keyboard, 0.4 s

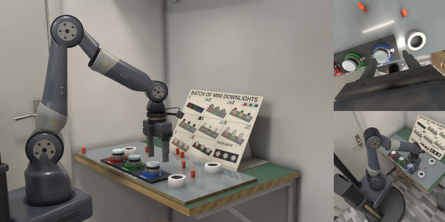R -40 361 1291, 0 100 1, 60 1 -80, 74. Base. Camera 453, 0 16 99, 100 3 0

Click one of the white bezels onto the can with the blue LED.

> d50 f11 s57
